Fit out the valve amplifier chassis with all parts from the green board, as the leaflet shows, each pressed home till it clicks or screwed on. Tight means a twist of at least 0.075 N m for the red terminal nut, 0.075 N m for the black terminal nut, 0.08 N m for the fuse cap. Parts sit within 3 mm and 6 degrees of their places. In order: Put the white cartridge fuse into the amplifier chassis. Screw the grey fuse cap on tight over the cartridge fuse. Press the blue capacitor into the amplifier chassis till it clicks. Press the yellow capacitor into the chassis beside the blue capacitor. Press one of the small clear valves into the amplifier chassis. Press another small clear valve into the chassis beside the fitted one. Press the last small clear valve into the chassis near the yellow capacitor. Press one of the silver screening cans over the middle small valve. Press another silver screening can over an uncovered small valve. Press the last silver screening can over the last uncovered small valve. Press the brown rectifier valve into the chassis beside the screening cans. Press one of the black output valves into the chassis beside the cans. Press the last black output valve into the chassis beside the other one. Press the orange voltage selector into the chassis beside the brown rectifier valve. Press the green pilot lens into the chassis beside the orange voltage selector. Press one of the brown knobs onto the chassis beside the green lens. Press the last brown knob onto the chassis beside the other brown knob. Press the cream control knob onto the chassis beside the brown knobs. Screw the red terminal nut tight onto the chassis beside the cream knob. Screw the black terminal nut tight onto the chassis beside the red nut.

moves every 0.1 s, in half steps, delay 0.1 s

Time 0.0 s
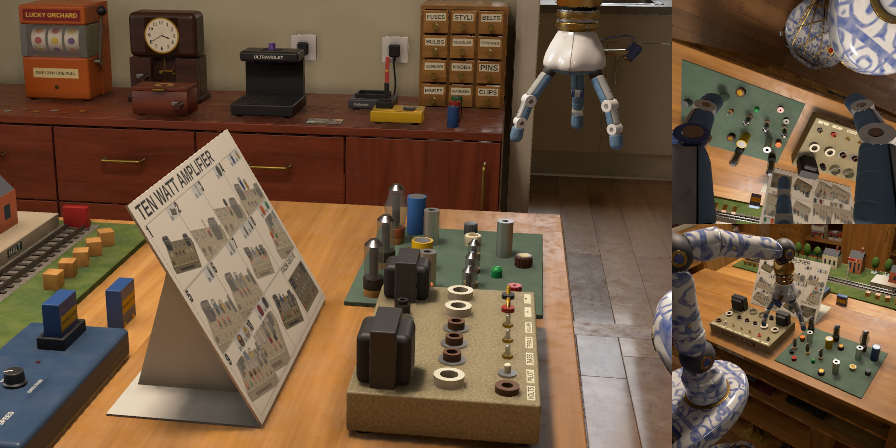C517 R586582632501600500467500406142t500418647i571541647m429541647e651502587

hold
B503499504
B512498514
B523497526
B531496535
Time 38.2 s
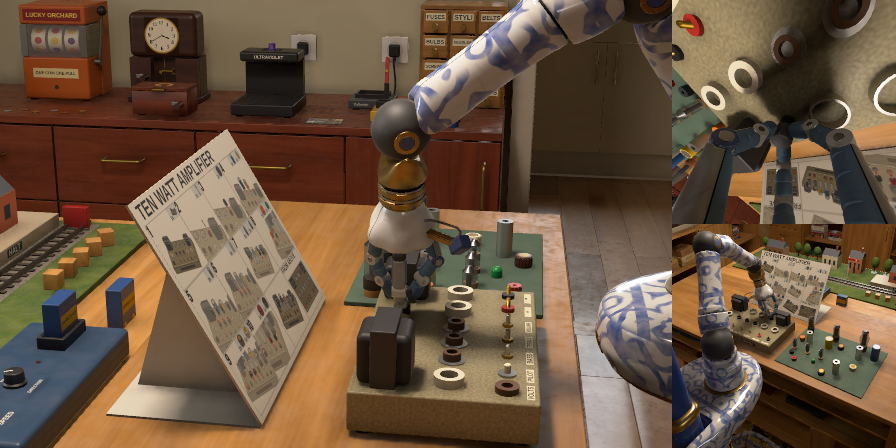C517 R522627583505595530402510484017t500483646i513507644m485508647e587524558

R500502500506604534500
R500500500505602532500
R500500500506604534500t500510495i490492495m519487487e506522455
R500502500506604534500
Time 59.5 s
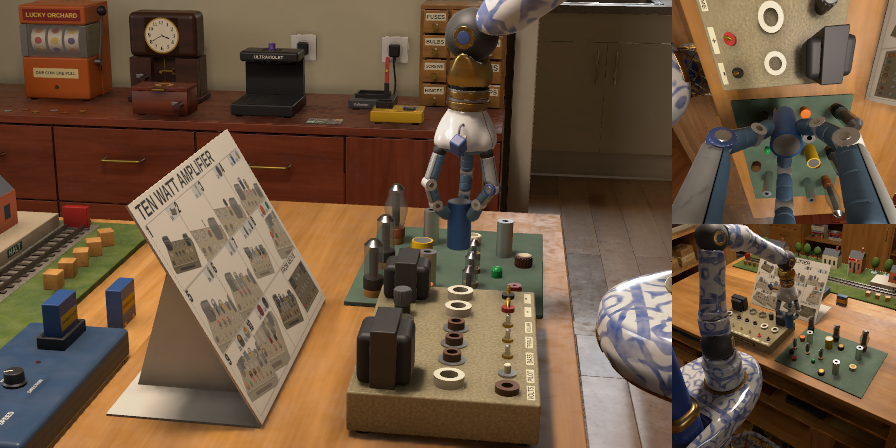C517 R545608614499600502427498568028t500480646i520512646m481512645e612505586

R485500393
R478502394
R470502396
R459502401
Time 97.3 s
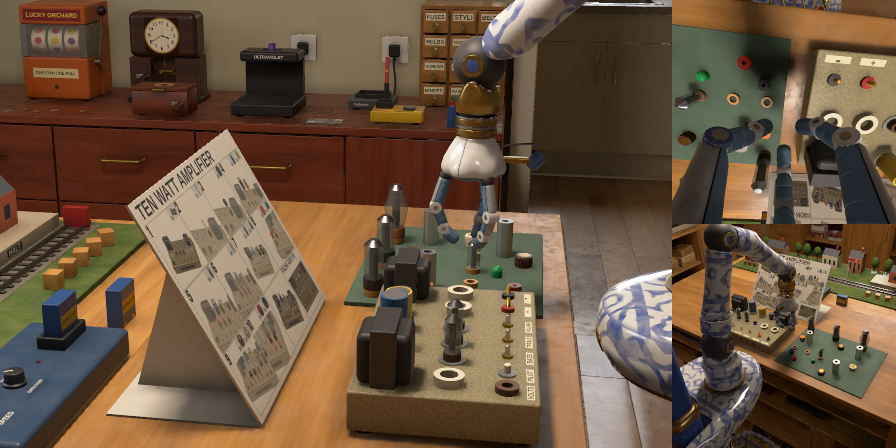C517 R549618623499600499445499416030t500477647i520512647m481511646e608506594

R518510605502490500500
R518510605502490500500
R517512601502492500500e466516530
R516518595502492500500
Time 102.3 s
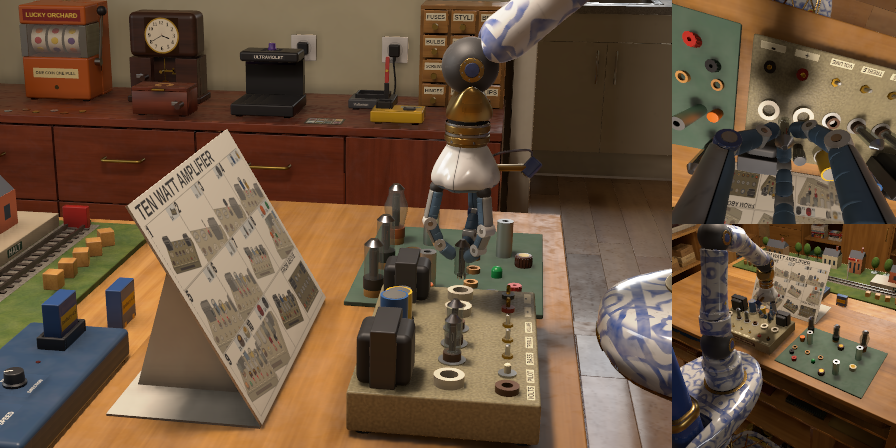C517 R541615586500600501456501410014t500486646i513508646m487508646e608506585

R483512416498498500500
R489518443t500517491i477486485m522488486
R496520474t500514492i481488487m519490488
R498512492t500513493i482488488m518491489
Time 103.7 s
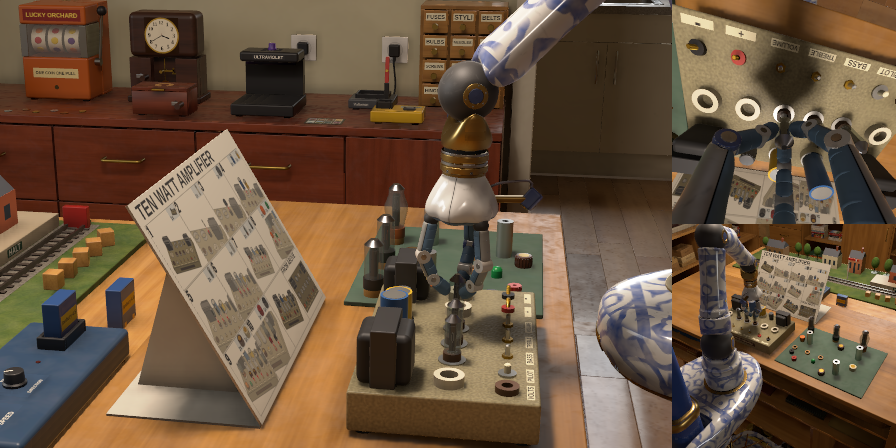C517 R539620570498600499457498410014t500485646i514507646m487508646e604508580

R502510500
R500510500
R500510500
R500512500t500515492i480489487m519490488
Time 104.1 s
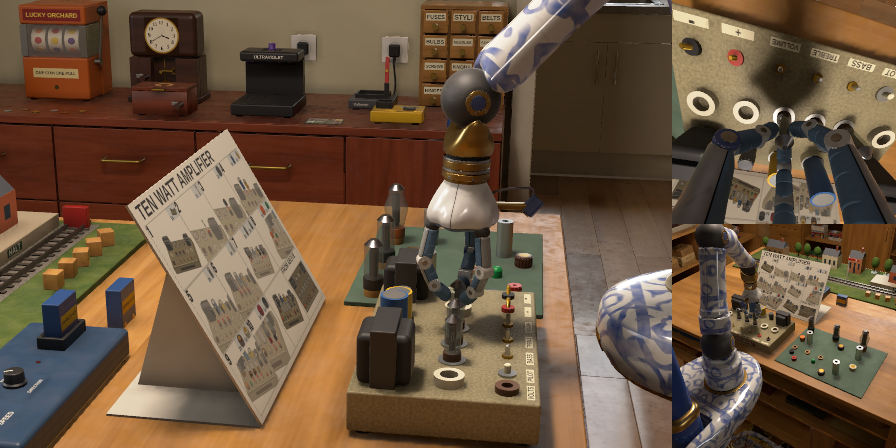C517 R539622570497600499457498410014t500485646i514507646m487508646e603508580

R500514500t500517491i477488485m521489486
R500516500t500519489i475486483m523487484
R500518500t500520489i474485482m524487483
R500520500m524487484
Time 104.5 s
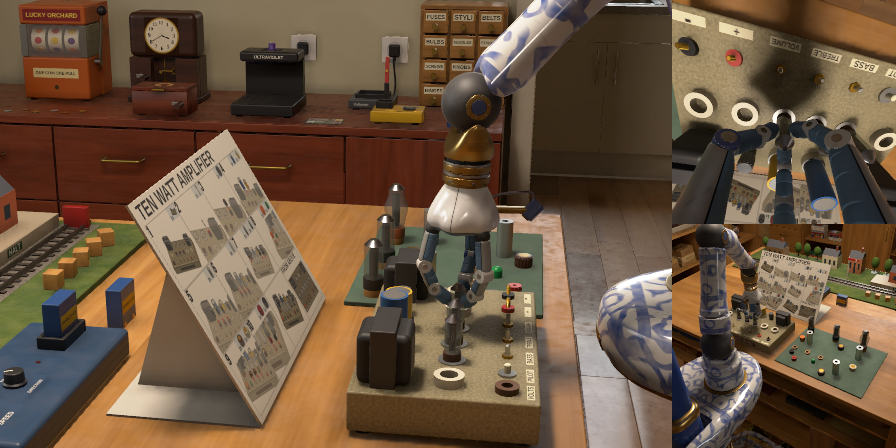C517 R539624570497600499457498410014t500485646i514507646m487508645e602508580

R500520500
R500500500
hold
hold
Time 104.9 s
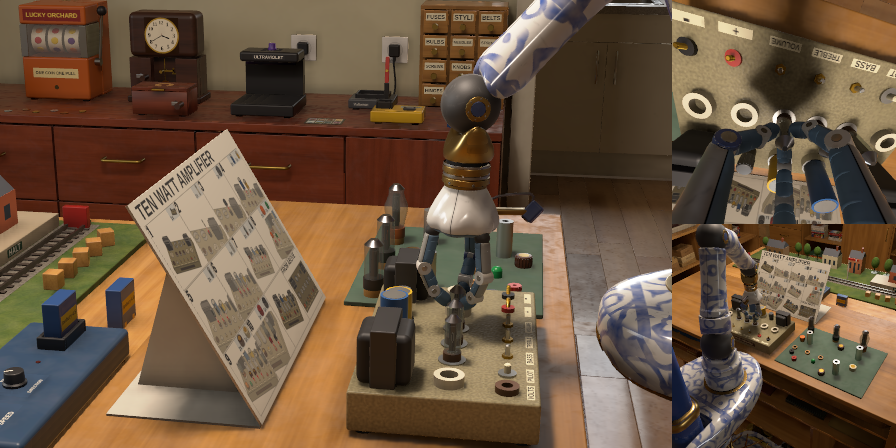C517 R539624570498600499457498410014t500486645i513508646m487508645e602509580

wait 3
R500500500t500511495i485491492m514492492
Rt500501500i498499500m502499500
R500500500t500500499i499500500m501500500
R500500500t500500499i500500499m501500500
Rt500501499i499499499
hold
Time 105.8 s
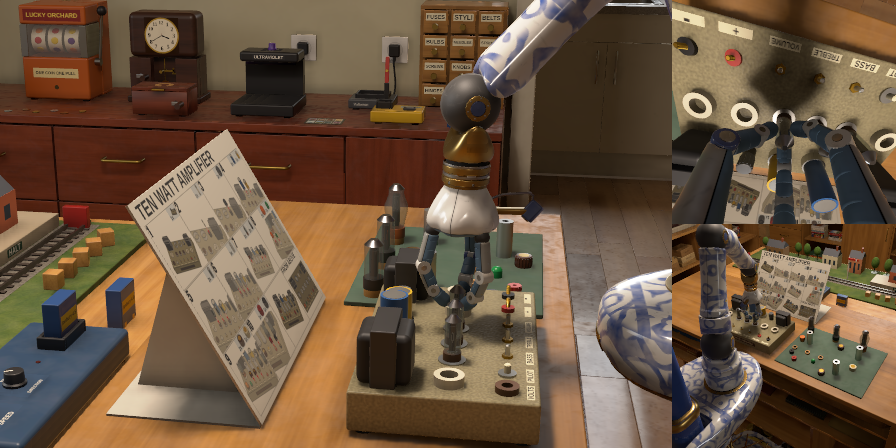C517 R539624570498600499457498410018t500483646i515509646m485509647e602508580

Rt500499500i501501500m499501499
R500498500t500497500i503502500m497502499
Rt500496500m497502499
R500496500t500498500
R500492502t500498501
R502470508i501501500m499500501
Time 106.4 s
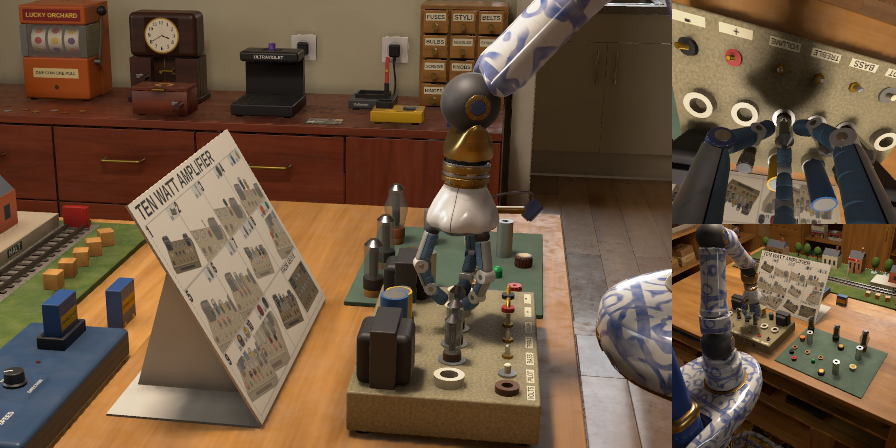C517 R539623570498600499457498410025t500480646i518510646m482511645e603508580

R506450519t500496500i503502500m497501501
R516452550500504500500t500494500i505503500m495503501
R523468581500506498500
R527488598500506498500
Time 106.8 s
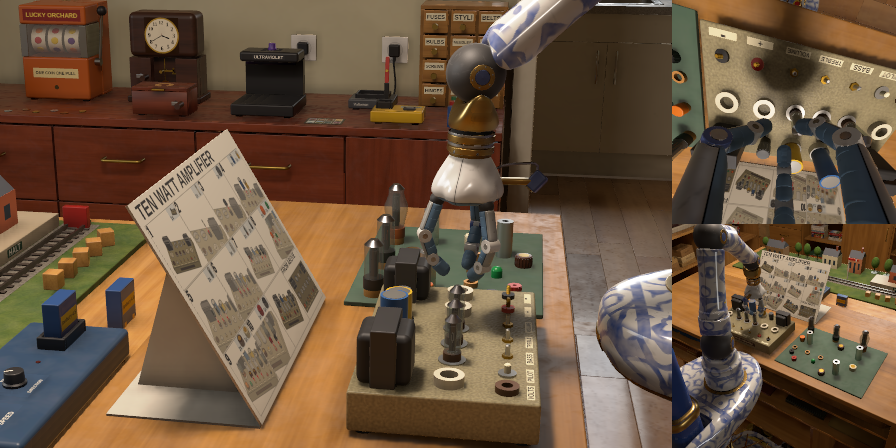C517 R542613580497600499455498411035t500474647i522513646m478513647e611505585

R526506603501506498500
R518512605501506498500m499500500
R508514607501506498500
R494514606503506497500
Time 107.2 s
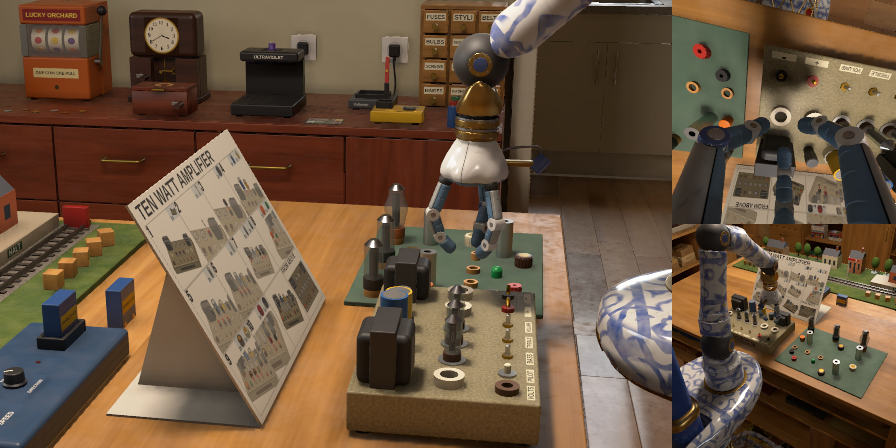C517 R546615603499600498451498413037t500473647i523513647m477513647e612505590

R481514605504506499500
R468514602502508500500
R462514601502508500500
R462520591502506500500
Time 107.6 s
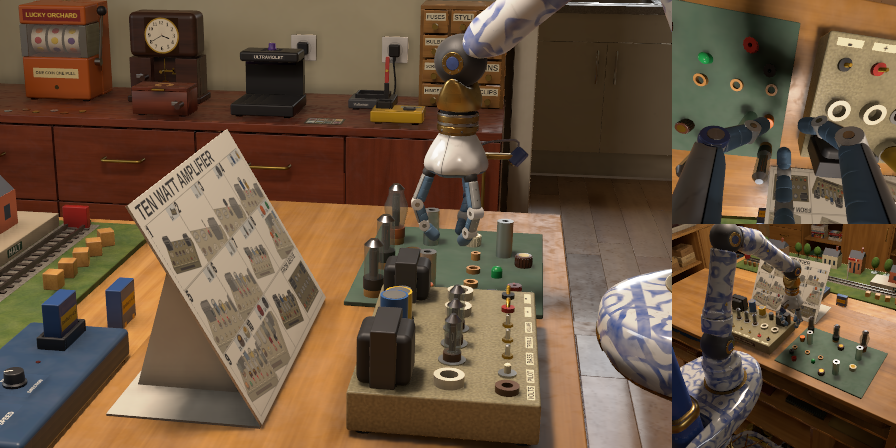C517 R540618625500600499446499416038t500473647i523513647m477513647e600509595

R465526580502504500500
R475528553
R487524524502502501500
R495514505
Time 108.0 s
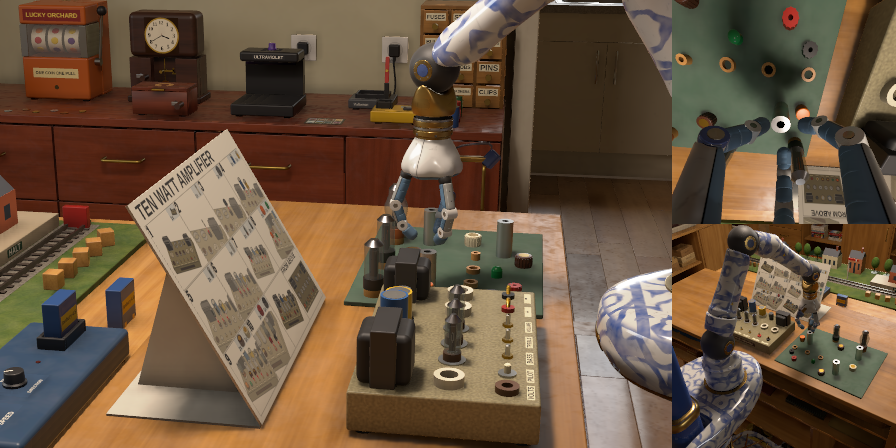C517 R535624637501600499444500417038t500473647i523513647m477513647e591514600

R499506502
hold
hold
R500500498
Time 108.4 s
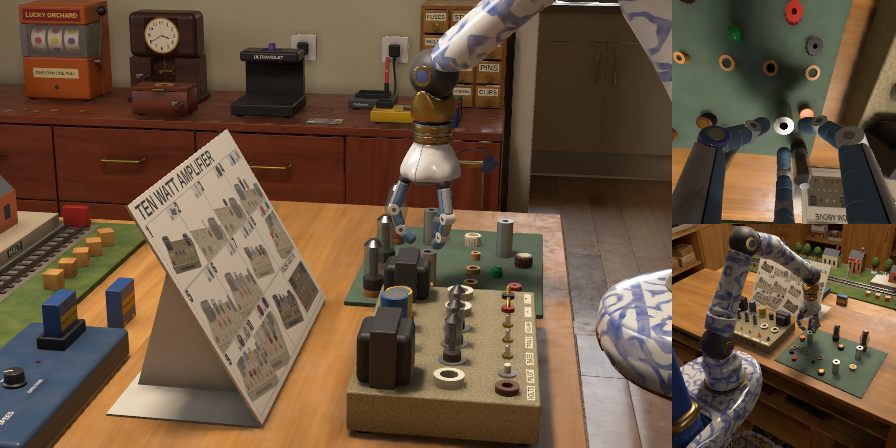C517 R535625638500600500444500417038t500473647i523513647m477513647e590515600

hold
hold
hold
R500520500e485508497
R500540502
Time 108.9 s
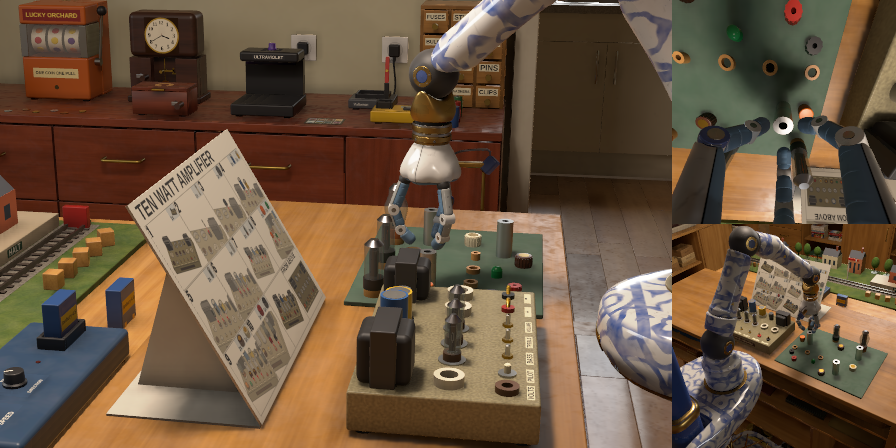C517 R535625638500600500444500417038t500473647i523513647m477513647e590515600

R499542502
R500530500t500503500i498499500m503499500
R500516500t500505500i496497500m504497500
R500506500t500505500m504497500
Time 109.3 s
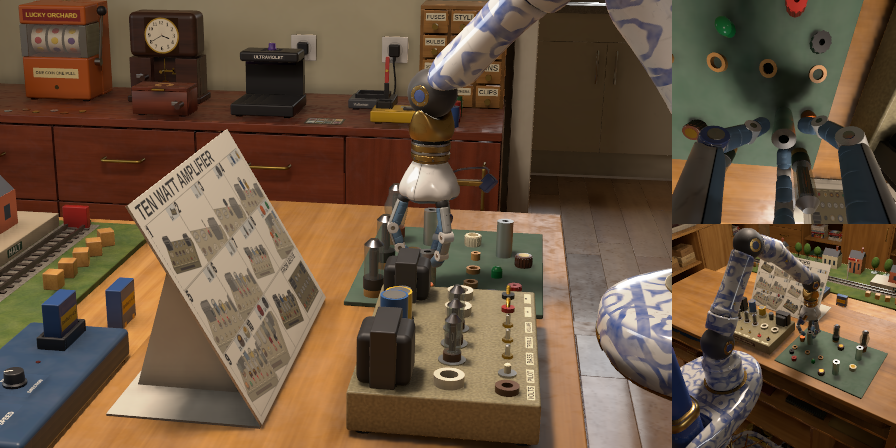C517 R535633638500600500444500417035t500475647i522513647m478513647e585518601

R500502500t500505500i496497500m505497500
Rt500505500i496498500m505498500
Rt500505500i495498500m505498500
Rt500504498i494497497m506496497
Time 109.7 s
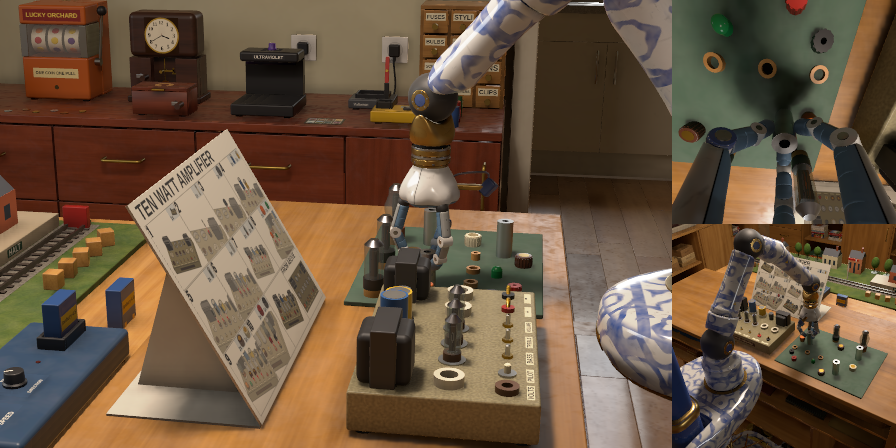C517 R535634638500600500444500417025t500480647i518510647m482510647e585518601

Rt500515492i481489488m519488488
Rt500524485i470482477m530482477
Rt500527484i467481475m533482474
Ri468482476
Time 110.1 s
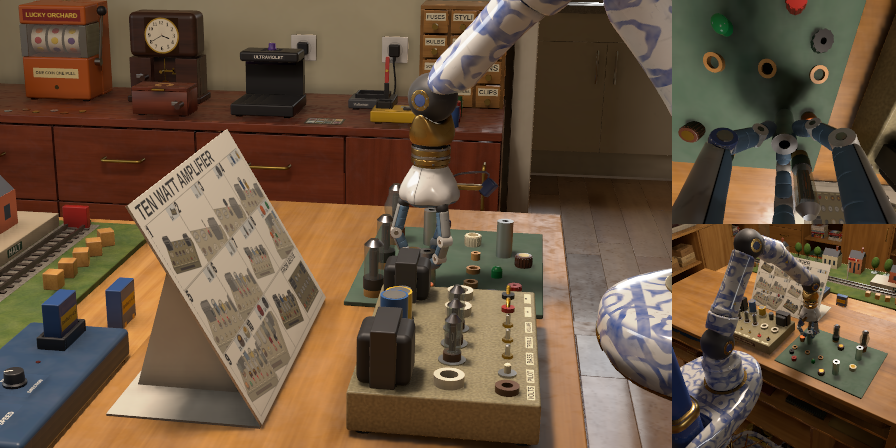C517 R535634638500600500444500417020t500482646i517509646m484508646e585518601

R500494500t500525485
R501472498
R503448493
R509430475
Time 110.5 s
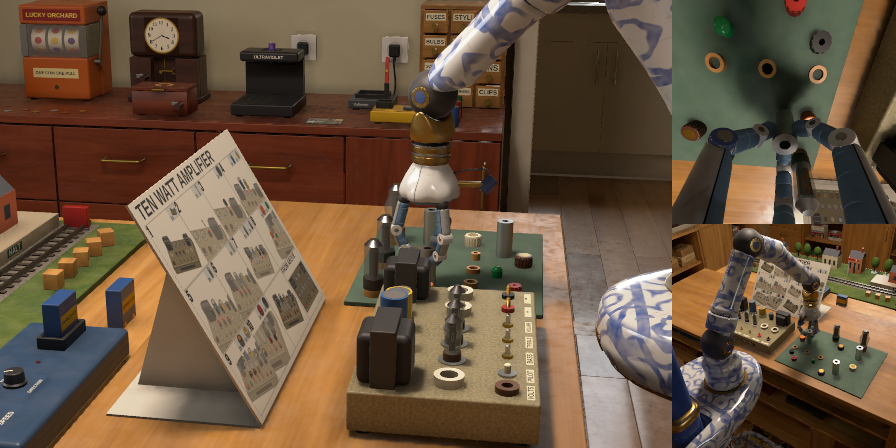C517 R535630637500600500444500417020t500483645i517509646m484509646e589515600

R516424455
R523436433
R528454418498500499500
R530470407
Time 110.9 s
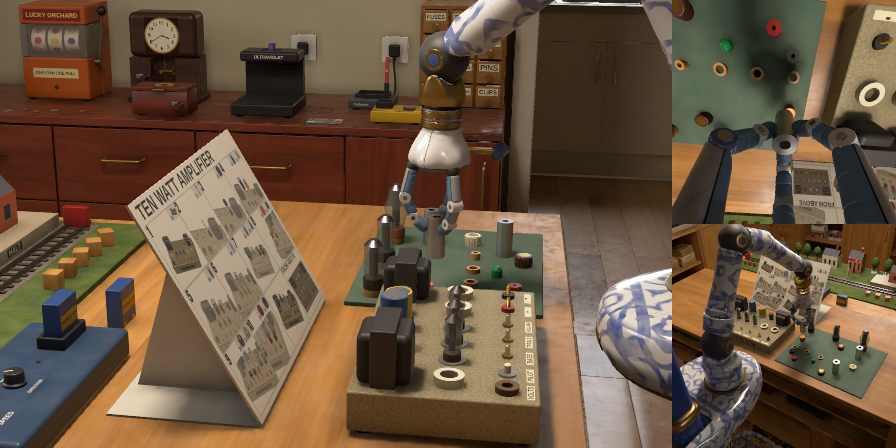C517 R538616628499600500444500417020t500483645i517509646m484509646e599509595

R531476403498500500500
R526478400
R518478401
R508478400498500499500
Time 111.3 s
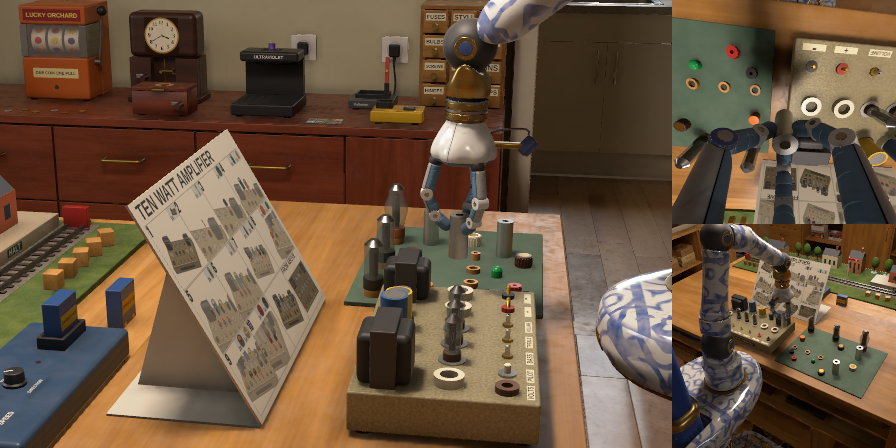C517 R545610605498600500444499417020t500483645i517509646m484509646e614504590

R501476397496500499500
R493476399
R485478399
R477480401498498500500
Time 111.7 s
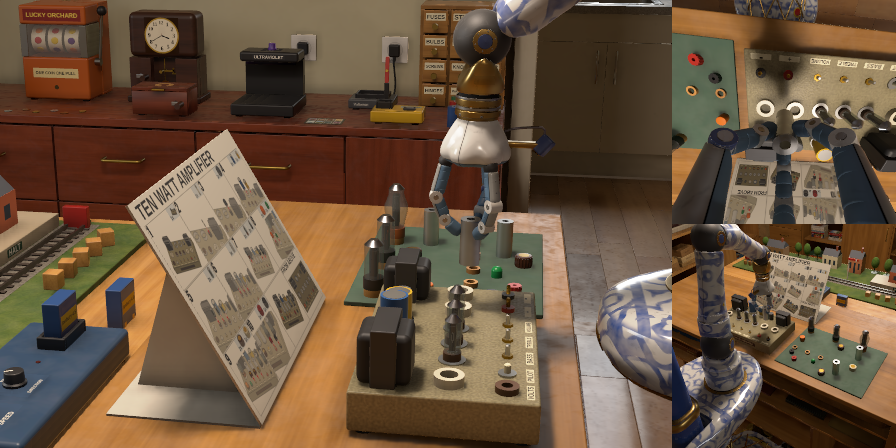C517 R544605583499600499444498417020t500483645i517509646m484509646e616504587

R474480403
R475488409496500501500
R479496419
R485508446
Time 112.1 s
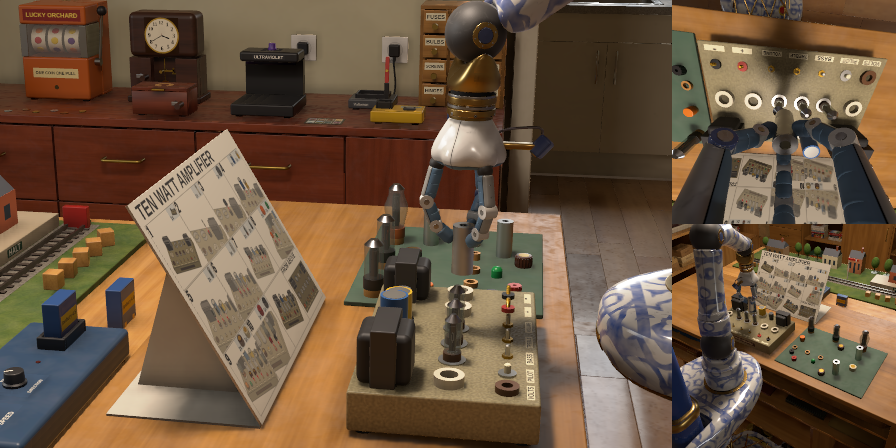C517 R538601563498600498444498417020t500483645i517509646m484509646e611505582

R492516475
R496512493
R500506498
hold
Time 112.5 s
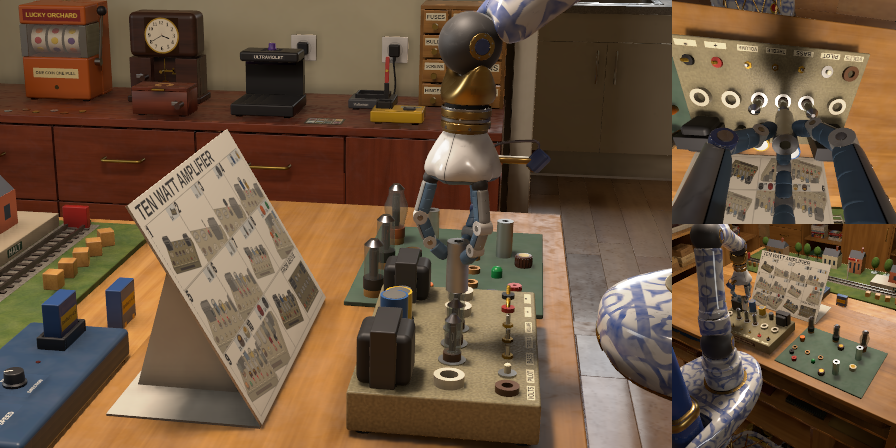C517 R537604557498600498444497417020t500483645i517509646m484509646e608506580

Ri467483475m533483475
hold
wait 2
R500502502
R500506502
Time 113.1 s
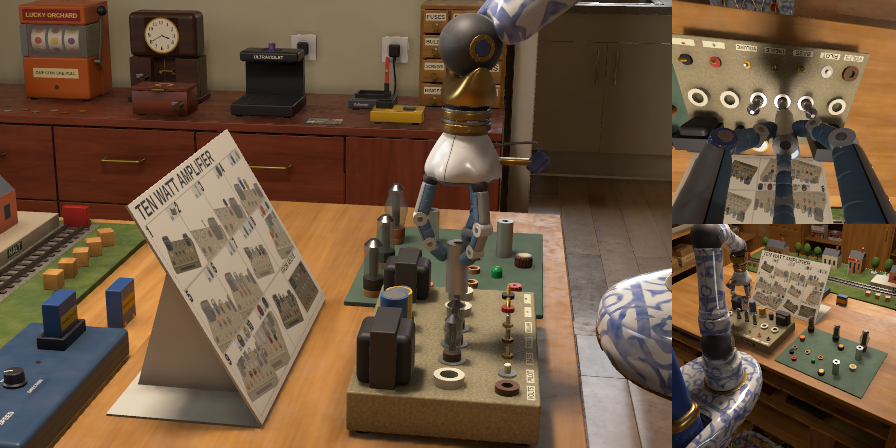C517 R537604558498600497444497417020t500483645i517509646m484509646e608506580

R501508504
R500510502
R500510500
R500510500
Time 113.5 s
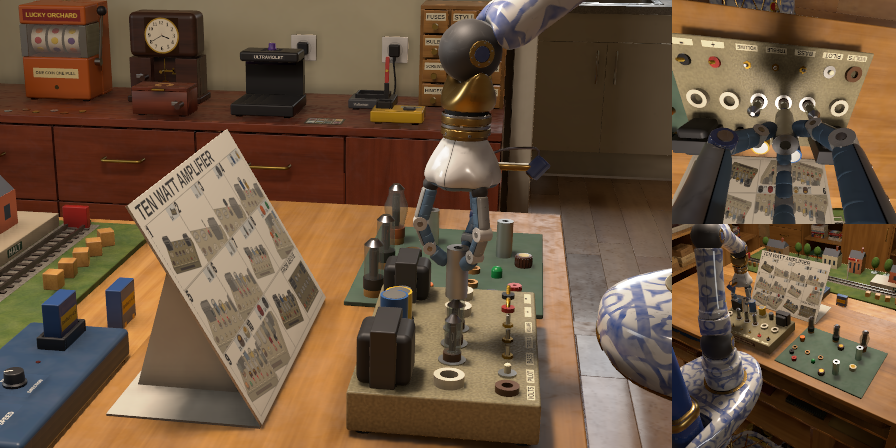C517 R537606558498600497444497417020t500483645i517509646m484509646e608506580

R500510500
R500510500
R500512500
R502512500
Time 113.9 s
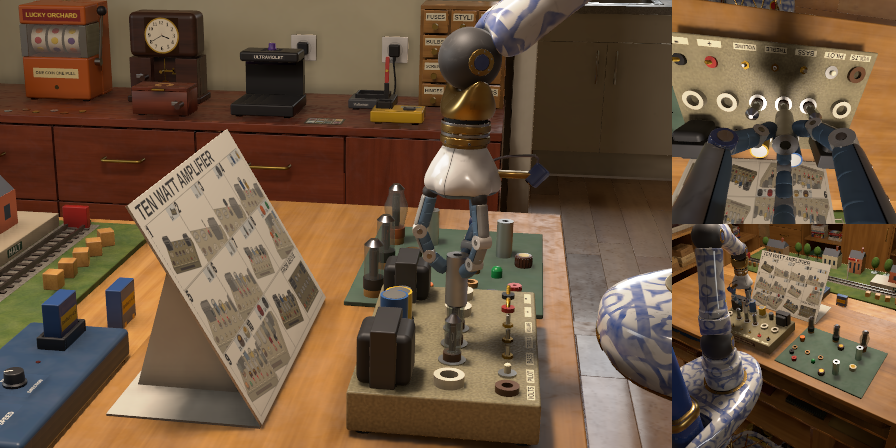C517 R537609558498600497444497417020t500483645i517509646m484509646e607507580

R500510500
R500510500
R500510500
R500510500
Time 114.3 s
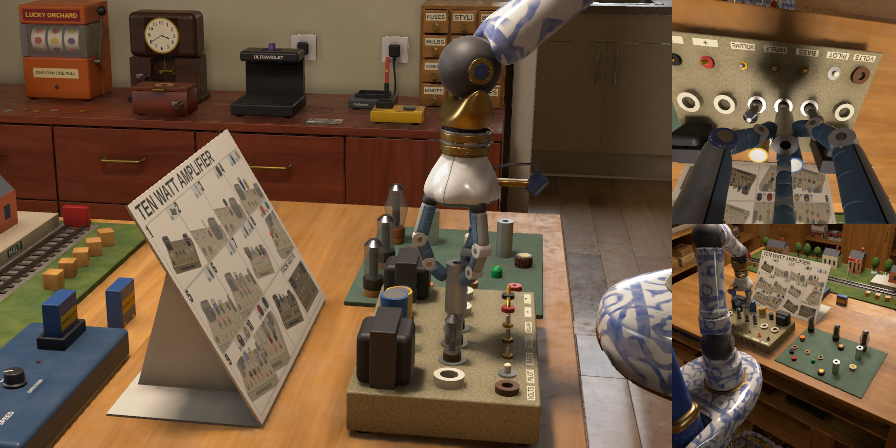C517 R537611558498600497444497417020t500483645i517509646m484509646e606507579

R500510502
R500510502
R500510500
R500510498e498502490
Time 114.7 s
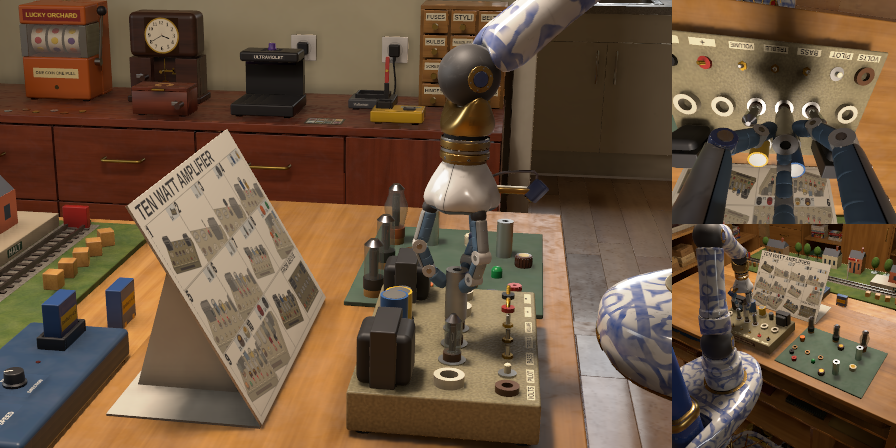C517 R537614558498600497444497417020t500483645i517509646m484509646e605508579

R500510500
R500510500
R500510502
R500510500
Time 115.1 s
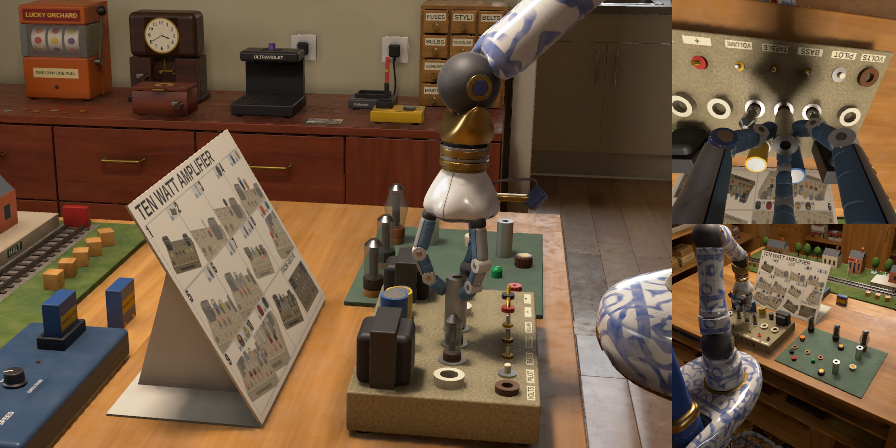C517 R537616558498600497444497417020t500483645i517509646m484509646e604508578

R500510500
R500510500
R500510502
R500512500
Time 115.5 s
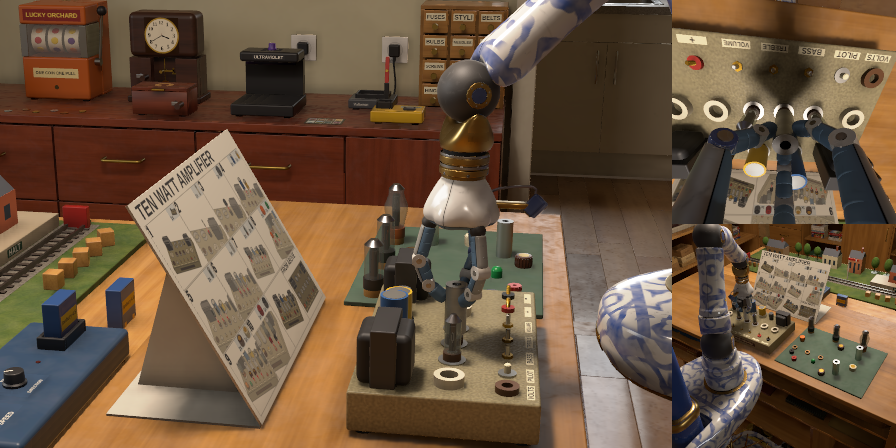C517 R537618558498600497444497417020t500483645i517509646m484509646e603509577

R500512500
R500510500
R500508500
R500510500
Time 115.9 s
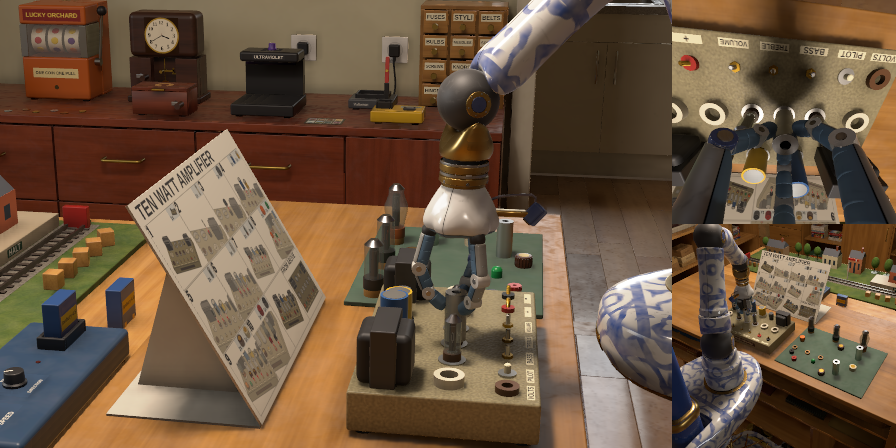C517 R537621558498600497444497417020t500483645i517509646m484509646e601509577

R500510500
R500510502
R500514502
R500518500t500523487i467484476
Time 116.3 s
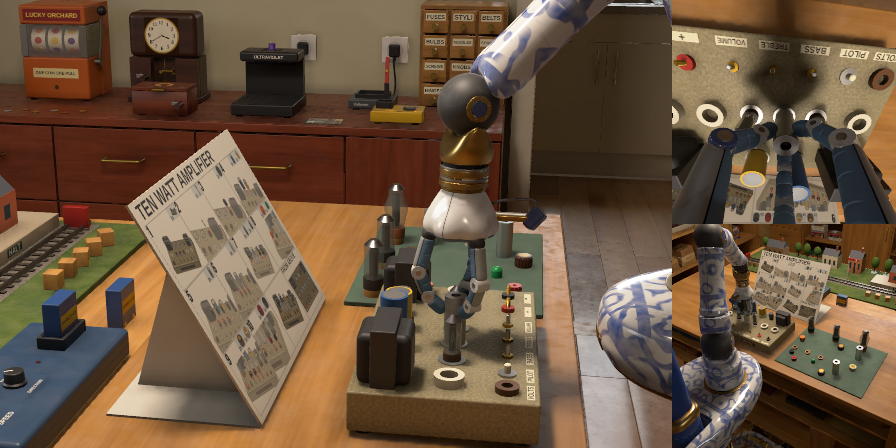C517 R537622558498600497444496417020t500483645i517510645m484509646e601509576

R502522500
R498500500500500500500t500524486i468481476m532481476
R500500500
hold
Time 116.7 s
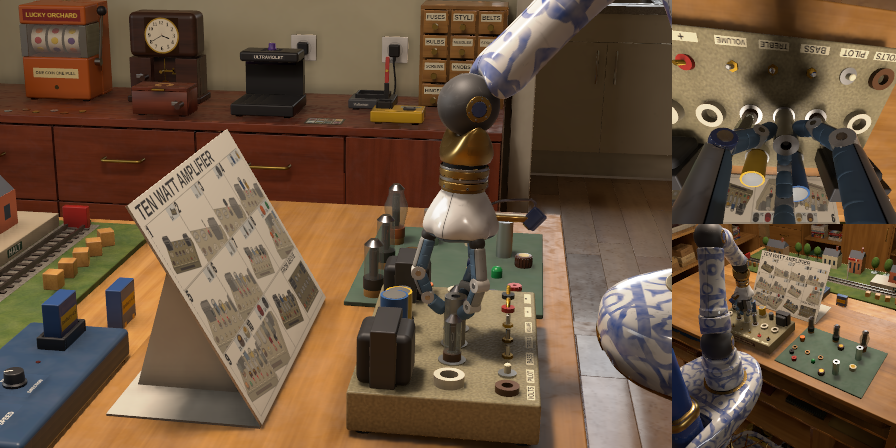C517 R537622558498600497444496417020t500483645i517509645m484509646e601510577

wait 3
R500502502t500521488i471484480m528484480
R500500502t500509496i487493494m513493494
Rt500499500i499500500m500500501
Rt500500499i500499500m500499500
Rt500501499m501499499
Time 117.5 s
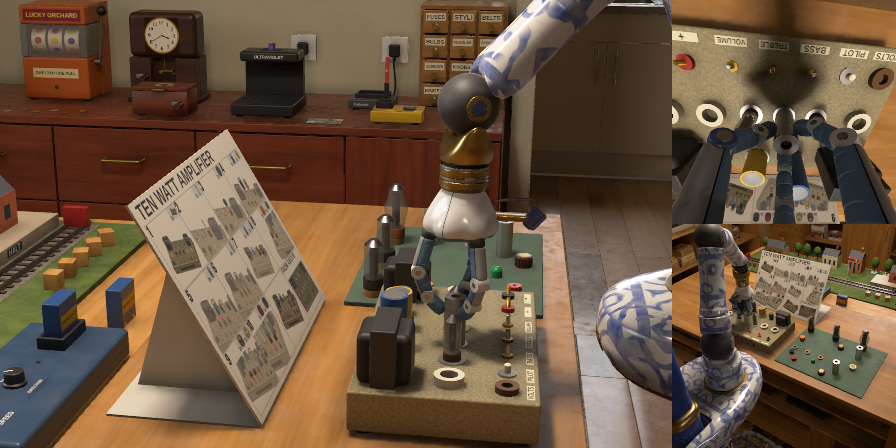C517 R537622558497600497444496417024t500482645i519510646m483510647e601509577

Rt500502500
Rt500499500i500500499m499500499
R502500500t500496500i502501499m497501499
R502498500i502501499
R500496500m498501500
R500492502
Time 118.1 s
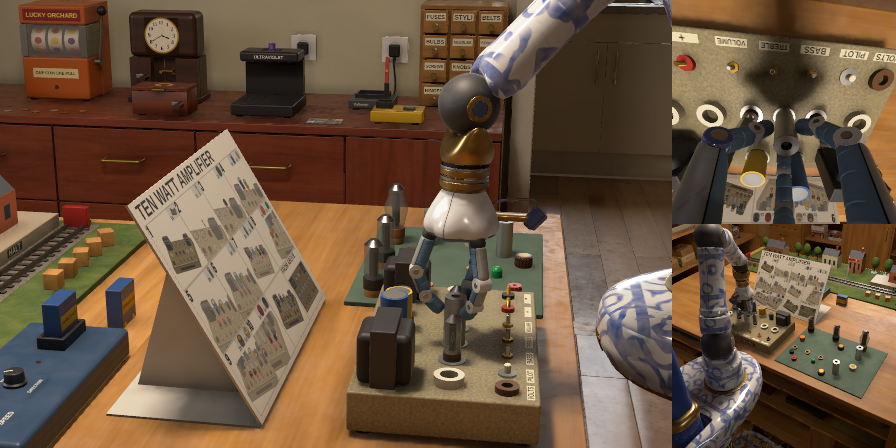C517 R537621558498600497444496417030t500478645i521511645m480511645e601509577

R502472508t500498501i501501501m499501501
R505454519t500496501i502502501m497502501
R513456548502502500500
R520470577502504500500
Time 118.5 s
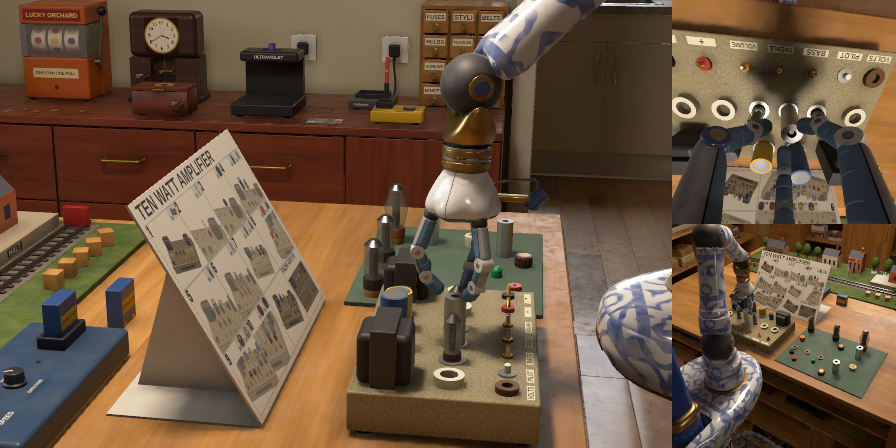C517 R538614563497600498444497417035t500475646i522513646m478513646e607507580

R526490595500504498500
R527504598500504498500t500499500
R527510598501504498500
R527512598
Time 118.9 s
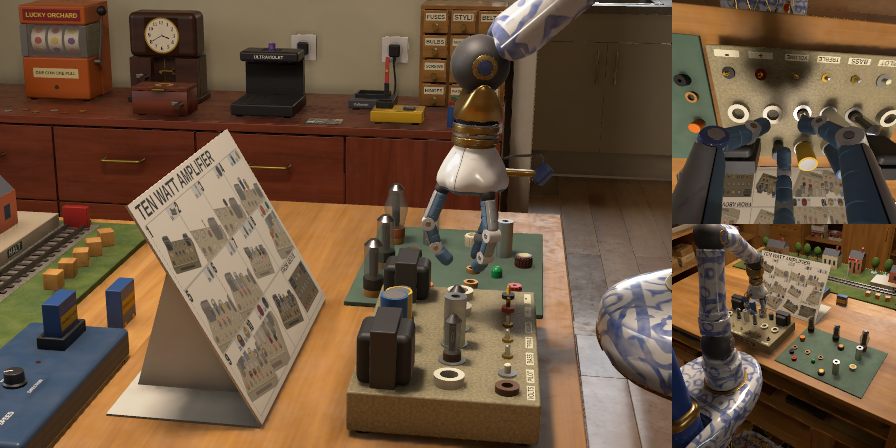C517 R543613581498600497442496419037t500473646i523513646m477513647e612505585

R527512600502504500500
R527512598
R527512598504504499500
R527512598503504497500
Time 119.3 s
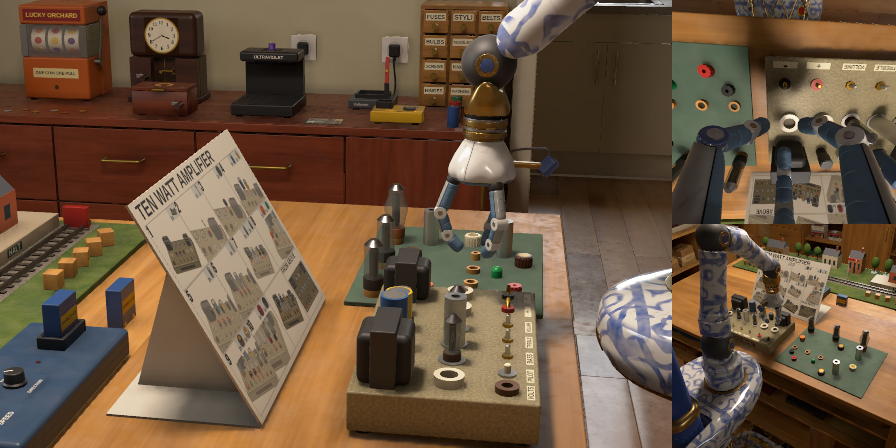C517 R550616605498600498439497421037t500473646i523513646m477513647e614504591

R527512600502504500500
R525512601502504500500
R527512600504504499500
R526512597504504499500
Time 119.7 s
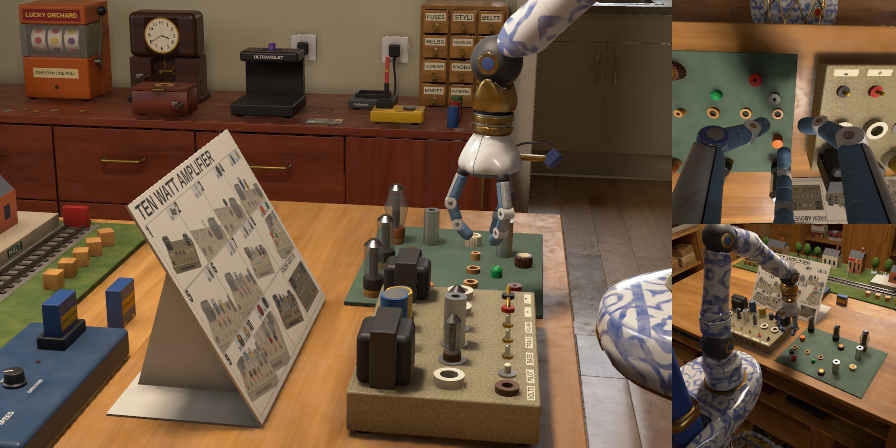C517 R556619625499600498437498422037t500473646i523513646m477513647e613504594

R527510598502504500500
R527510600501504498500
R527512600501504498500
R526512597502504500500e466516532
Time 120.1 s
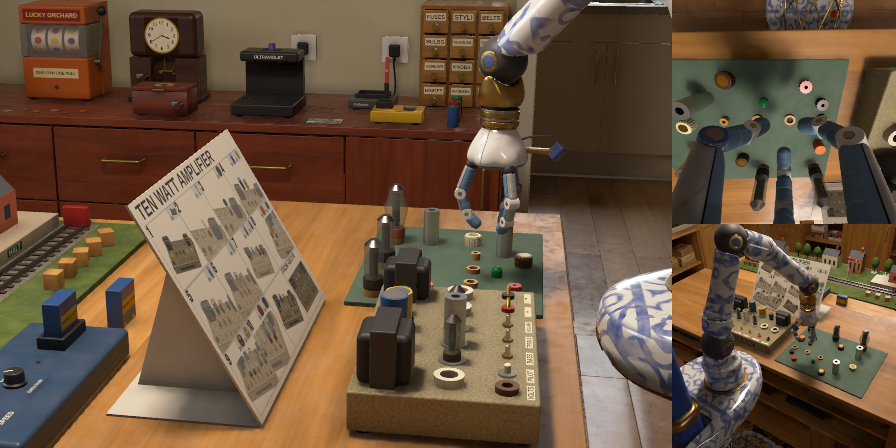C517 R563621649500600498435498424037t500473646i523513646m477513647e606507603

R527512598504504499500
R524510597504504499500
R523510591
R523510581502504500500
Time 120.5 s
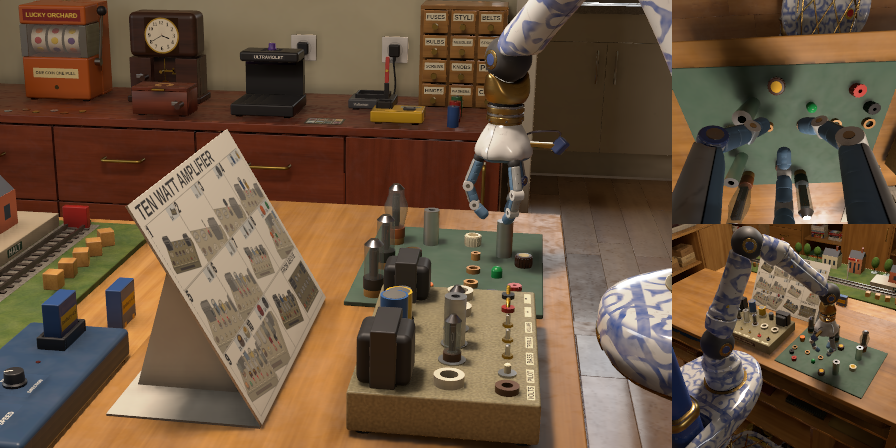C517 R568623667500600499433499426037t500473646i523513646m477513647e600511609

R517508558
R510504535
R504500516
R499500506
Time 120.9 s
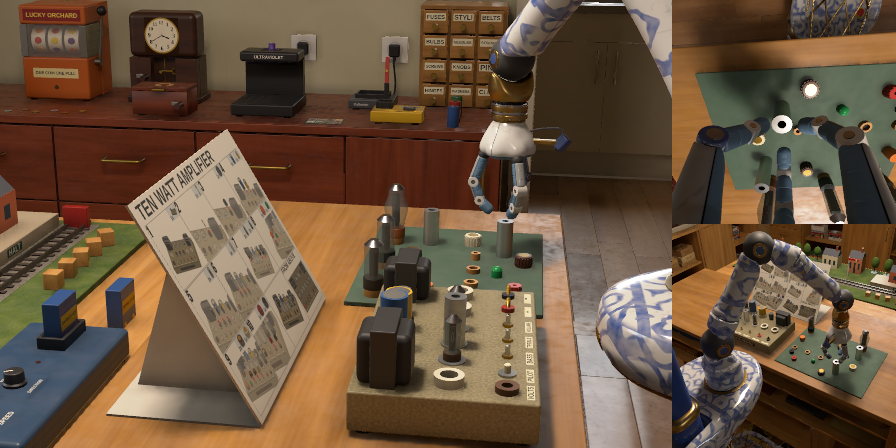C517 R571625678500600499432500427037t500473646i523513646m477513647e597515618

R500500502
hold
hold
hold
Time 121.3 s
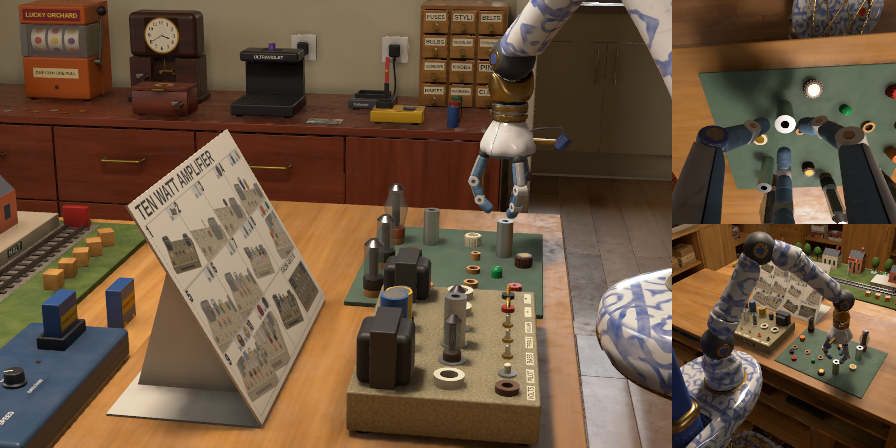C517 R571625679500600500432500427037t500473646i523513646m477513647e597515618

hold
R501520498
R503540497
R502540500
R502530500t500502500i498499500m502499500
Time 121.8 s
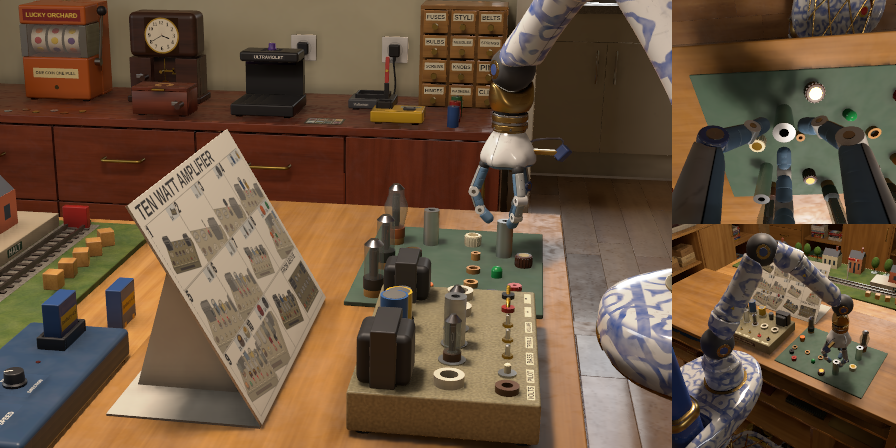C517 R572630678500600500432500427037t500473646i523513646m477513647e596516619

R502516500t500504500i496498500m504497500
R500506500
R500502500t500504500i496498500m504497500
Rt500504500i496498500m504498500
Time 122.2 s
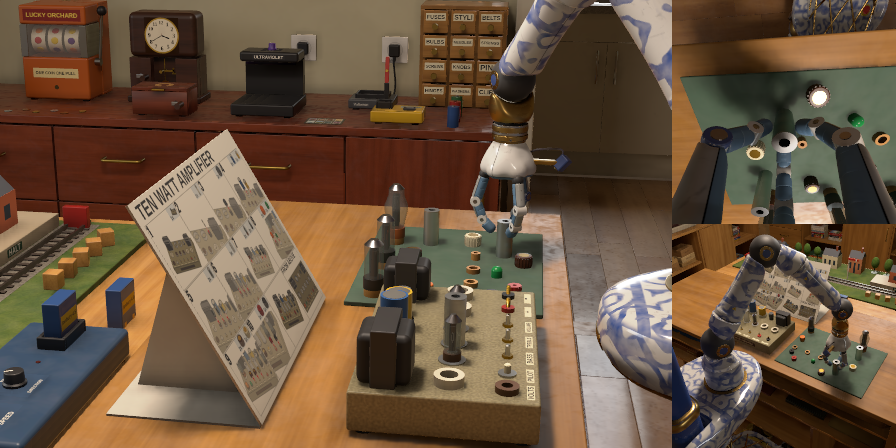C517 R572634678500600500432500427030t500477646i520512646m480511647e595518621

Rt500504500i496497500m505498500
Rt500504500i500499500m505498500
Rt500505498i493496496m508496496
Rt500515492i479488487m520488487
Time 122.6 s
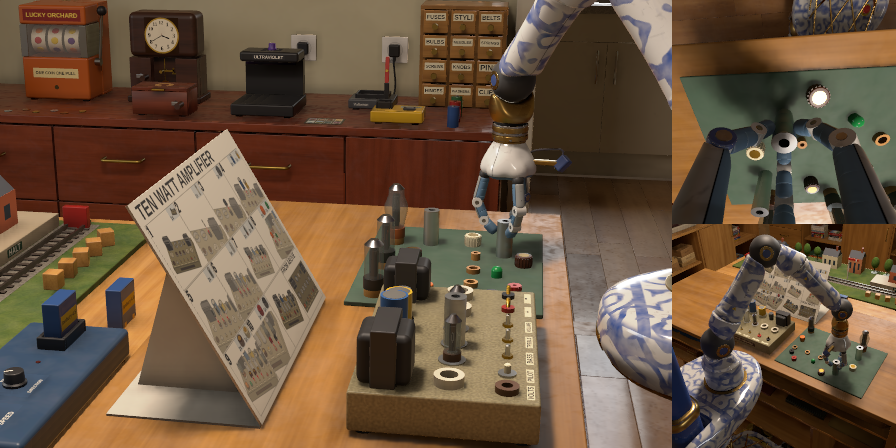C517 R572634678500600500432500427024t500480647i518510647m484510647e595518621

Rt500524486i468482477m530482477
Rt500526485i467481475m531481475
R500496498t500525485
R498478484
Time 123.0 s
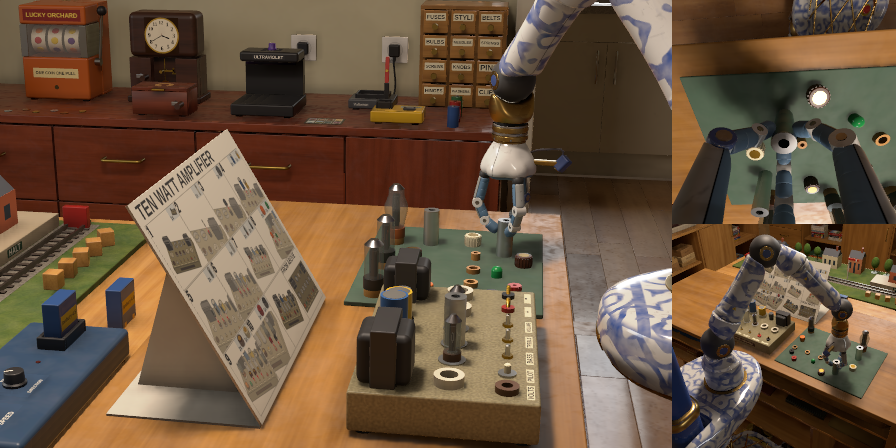C517 R572633678500600500432500427020t500481646i516510645m485508645e595518621

R494460466m531483476
R490456439
R488464412
R487470398
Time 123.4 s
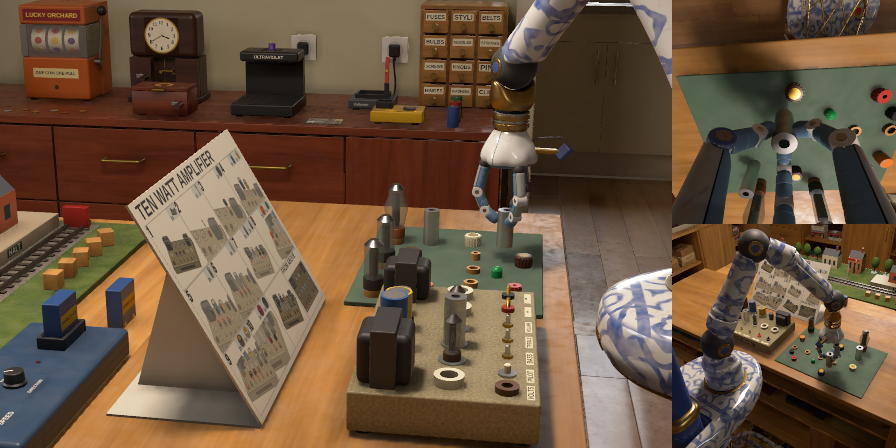C517 R570626668500600500432500427020t500482645i516510646m485509645e599513614

R486476396
R484478397
R484478395
R484478395
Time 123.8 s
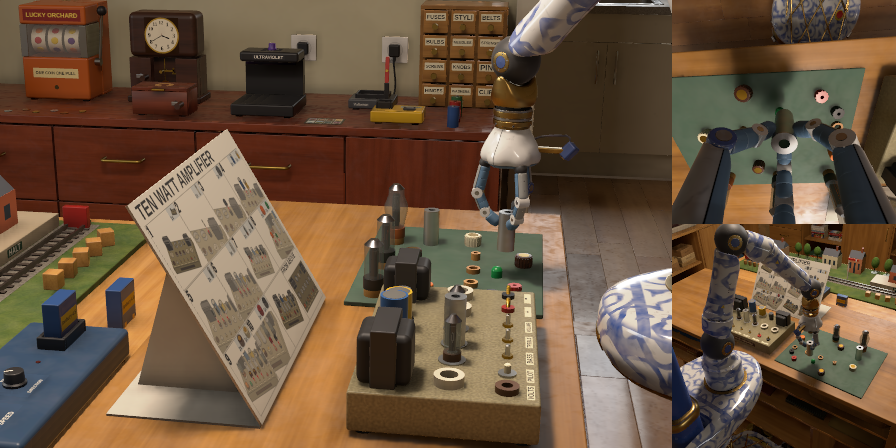C517 R566620643500600501432501427020t500482645i516510646m485509645e611505599

R484478395
R484478397
R486478394
R486480396
